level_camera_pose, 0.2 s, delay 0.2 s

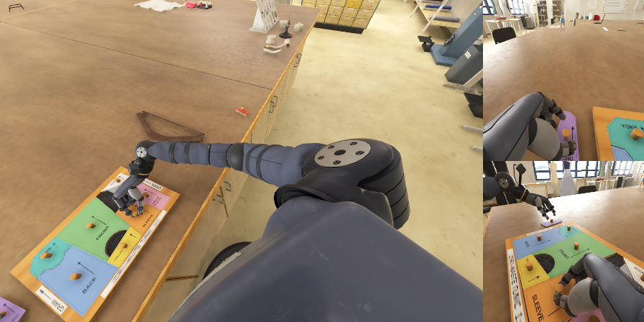R -368 562 169, 19 78 -59, -95 -1 -31, 2, tips 16 33 124, 16 57 126, 7 45 63, -11 43 56, -22 42 51. L -633 545 -98, -2 81 59, 100 0 3, 24, tips 15 -20 125, 15 -74 125, 6 -44 74, -10 -40 66, -21 -39 59. Base. Camera 594, 0 82 57, 100 0 0
R408640292519578441405499469002t500500500i500500500m500500500r500500500l500500500 L342636226498581559600500503024t500500500i500500500m500500500r500500500l500500500 B500500500

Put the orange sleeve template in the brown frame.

R408640292519578440405500469004t500498500i500502500m500500501 L342641225498581559600500503013t500492500i500507500l500500501
